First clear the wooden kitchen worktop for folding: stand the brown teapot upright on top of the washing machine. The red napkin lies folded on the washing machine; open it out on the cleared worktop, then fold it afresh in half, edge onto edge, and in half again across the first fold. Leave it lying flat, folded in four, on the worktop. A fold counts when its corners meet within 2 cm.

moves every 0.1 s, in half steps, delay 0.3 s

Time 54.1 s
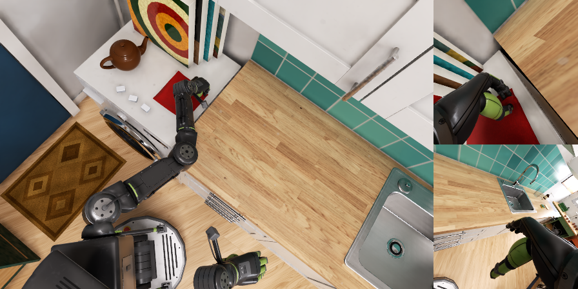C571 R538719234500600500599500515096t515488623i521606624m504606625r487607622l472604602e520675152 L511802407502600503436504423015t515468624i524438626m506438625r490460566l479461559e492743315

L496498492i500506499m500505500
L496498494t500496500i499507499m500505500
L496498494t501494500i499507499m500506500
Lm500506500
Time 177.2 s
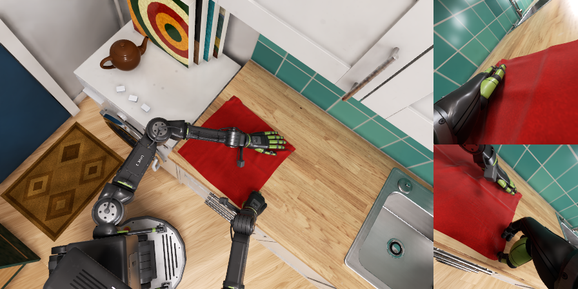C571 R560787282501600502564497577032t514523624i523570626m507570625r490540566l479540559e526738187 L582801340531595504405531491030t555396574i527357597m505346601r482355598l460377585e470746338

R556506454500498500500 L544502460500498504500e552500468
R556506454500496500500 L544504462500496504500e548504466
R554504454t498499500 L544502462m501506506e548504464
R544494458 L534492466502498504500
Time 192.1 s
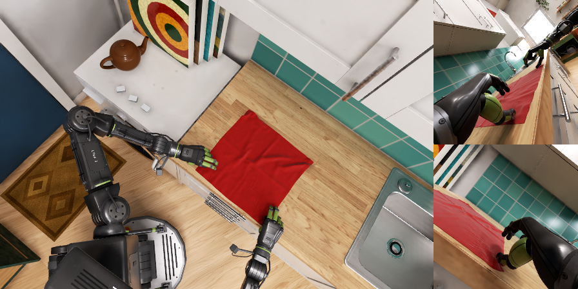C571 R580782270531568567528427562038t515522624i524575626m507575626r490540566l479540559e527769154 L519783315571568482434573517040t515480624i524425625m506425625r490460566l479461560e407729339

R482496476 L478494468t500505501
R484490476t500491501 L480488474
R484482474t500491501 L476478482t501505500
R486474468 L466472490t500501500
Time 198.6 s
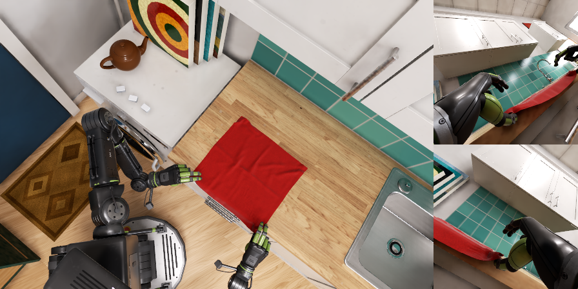C571 R570782254543531585514405528061t515509624i524584626m507585626r490540566l479540559e511792141 L505782303593534512466594496061t515491625i524416626m506416625r490460566l479461560e418741344

R500504496t499504500i500495500m500494500 L496504498t500496500i500505500m500505500
R500504496i500494500m500494500 L496504500t500496500i500505500m500505500
R498504498t500504500i500494500m500494500 L498504500t500496500i500505500m500505500
R498502498t500504500i500494500m500494500 L498502498t500495500i500506500m500505500
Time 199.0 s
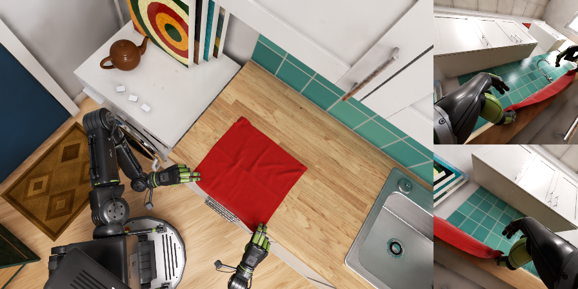C571 R570783254543531585513405528048t515515624i524578626m507577626r490540566l479540559e511792141 L505784303593534512466594496048t515486625i524423626m506423625r490460566l479461560e419741344

R498502498t500505500i500494500m500494500 L496502498t500495500i500506500m500505500
R500504496t500505500i500494500m500494500 L496504498t500495500i500506500m500505500
R500504496t500505500i500494500m500494500 Lt500495500i500506500m500505500
R498502496t500505500i500494500m500494500 L498502498t500495500i500506500m500505500
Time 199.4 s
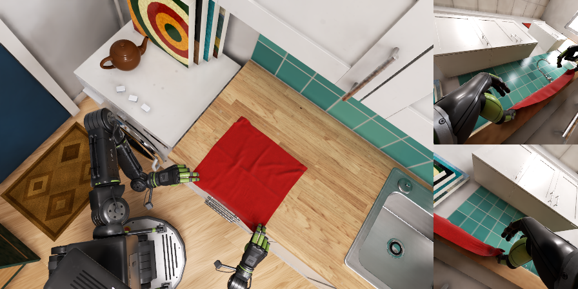C571 R570784254543531585514405528036t515520625i524571626m507570626r490540566l479540559e511793141 L504785303593534512466594496037t515481625i524429626m506429625r490460566l479461560e419742344

R498502496t500505500i500494500m500494500 L498502498t500494500i500506500m500505500
R498504496t500506500i500494500m500494500 L498504498t500494500i500506500m500505500
R500504498t500506500i500493500m500494500 L498504498t499494500i500506500m500505500
R500504498t500506500i500493500m500494500 L498502498t499494500i500506500m500505500
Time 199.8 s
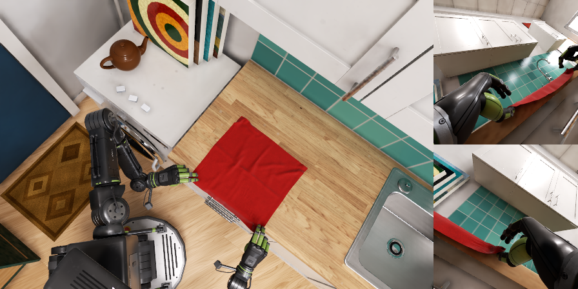C571 R570786254543531585514405528022t515525625i524564626m507562626r490540566l479540559e511793140 L504786303593534512466594496024t515475625i524437626m506435625r490460566l479461560e420742344

R498502496t500506499i500493499m500494499 L498502498t500494500i500506500m500505500
R498504496t500506499i500493499m500493499 L496504498t500494500i500506500m500505500
Rt500505500i500494499m500494500 L496504498t500494500i500507499m500506500
R500502498t500504500i500495499 L498502498t500494499i500506498m500506499
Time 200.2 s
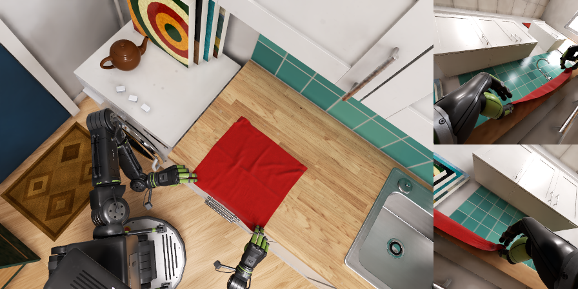C571 R570787254543531585514405528008t515532625i524556626m507555626r490540566l479540559e511793140 L503787303593534512466594496010t515468625i524444626m506441626r490460566l479461560e421743344

R500504496t500506500 L498502498t500494500m500506500
Rt500504499i499498499m499496498 L498502498t500493499m500505500
R498500498t501511496i498495498m499493496r500500499 Lt500492499
Rt501518494i497492497m498490495r500500497l500500497 Lt501492497i498502499m500504497
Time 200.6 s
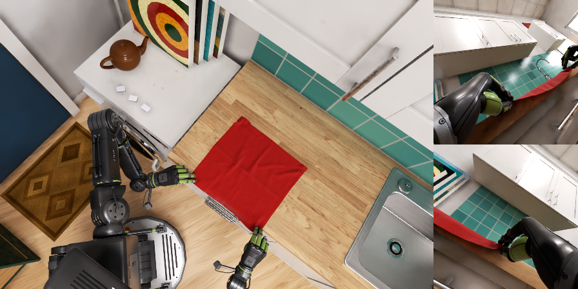C571 R570788253543531585514405528000t515535625i524550626m507550627r490540566l479540559e510793140 L503788303593534512466594496000t515462625i524451625m506448626r490460566l479461560e422744344

Rt502522492i497490496m498489494 Lt501485494i497505498m499507495r500500497l500500498
Rr500500497l501500497 Lt502479492i496509497m499511494
Rr500500497l501501498 Lt502478492r500500497l501500497
Rr500500497l501501498 Lr500500497
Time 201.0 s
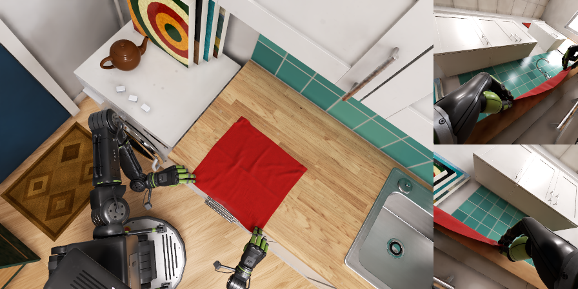C571 R570788253543531585514405528000t515537625i524549625m506548626r490540565l479540559e510793140 L503789303593534512466594496000t515461626i525451625m506449627r490460566l479461560e422744345

Rr500500497l500500498 Lr500500497l501499498
Rr500500497l500500498 Lr500500497l500500498
Rl500500498 Lr500500497l500500498
Rr500501498l500501498 Ll500500498
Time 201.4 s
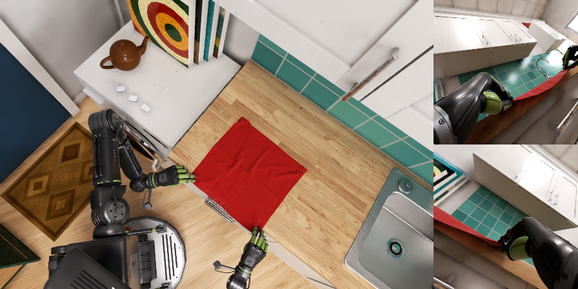C571 R570788253543531585514405528000t514540624i526548625m503546625r490540561l479540555e510793140 L503789303593534512466594496000t514461625i523451625m507450626r490460563l479461557e422744345

Lr500499497l500499498
Rr500501498l500501499 Ll500499498
Rr499501499l500501499 Ll500499498
R500494498 L502492502r499499499
R500486500498500502500r499501499 L504484508500502502500l500499499
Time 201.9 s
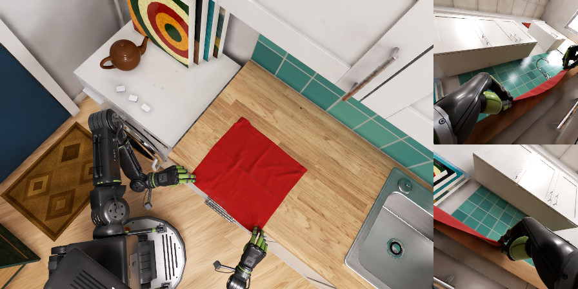C571 R570788253543531585514405528000t514540624i526548625m503546625r491541558l479541552e510793140 L503789303593534512466594496000t514461625i523451625m507449626r490459558l479460553e422744345

R500472504496502502500r500502499 L510472514500506506500r500499499
R500462508494502502500 L516460524500510508500r500499499
R498454512494502504500 L524452536500510510500i498509496r500498499
R498446514494504504500 L526446538500510514500
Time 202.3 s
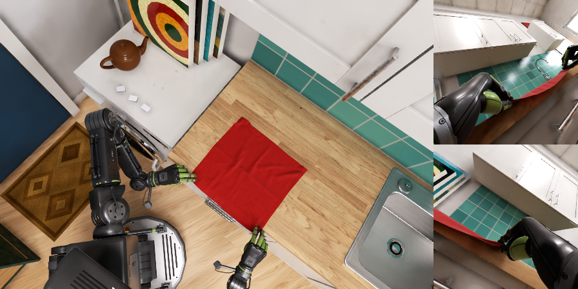C571 R570786253543532584514405529000t514540624i526548625m503546625r490542556l478542551e510793140 L503787304593536510464593496000t515461626i523451625m507450627r490458557l478458551e420742344

R496440514492506506500 L526436540498508516500
R496434514490506506500 L528430544498508518500
R494430514488508504500 L528426544500506518500
R494428514490508504500 L528424544500504516500
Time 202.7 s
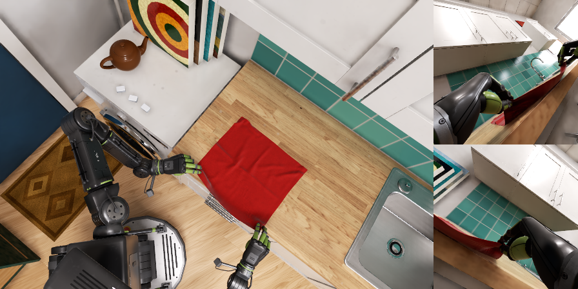C571 R570776256544538582518407533000t514540624i526548625m503546625r490543556l478542551e510794143 L509777312590544503456590499000t515461625i524451625m507450627r490457556l478458551e405732339

R496428512490508506500 L528424542500502516500
R496426512490508506500 L528422540500502514500
R494424512492508506500e530464540 L524420536500500512500
R494422512492508506500e546444522 L520420532500500512500t501483494i497506498m499509495
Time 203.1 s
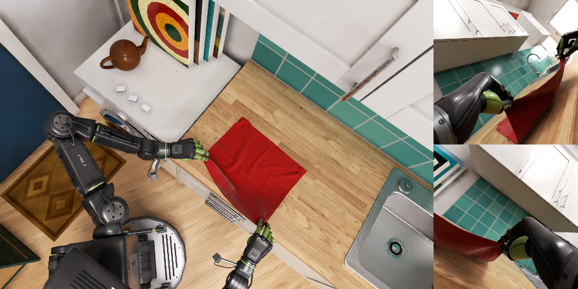C571 R569761259546546576524411539000t514540624i526548625m503546625r490543556l478542551e507799156 L515762322583556499444583501000t515460625i525452625m507449627r490457556l478458551e395724332

R496422510492508504500e550434512 L516422524500500510500t501485495m499508496e498556514
R496426510494506504500e548428508 L512424518500498508500t501488496i498504498m499506496e508564520
R498422508496506504500e550416500 L508422512498498508500
R502416506496506502500e552400494 L506416510500498508500
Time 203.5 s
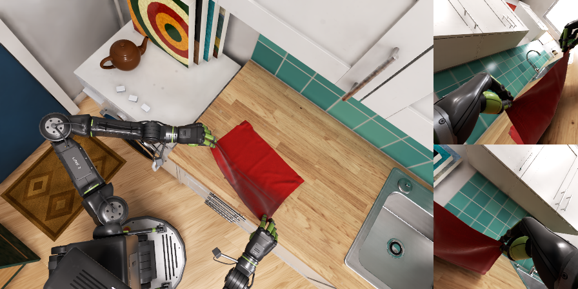C571 R568745262548553570531415544000t514540624i526548625m503546625r490543556l478542551e514791165 L520745329577564498436577502000t515460625i524451625m507449627r490457556l478458551e393723330

R502414504494506504500e546390494 L506414508500498508500m499507497r500500501
R500412504494506504500e532398508 L506412508500498508500
R500410506494506504500e518414526 L506412510500498508500
R498412510494506504500e510420534 L506412510500498508500
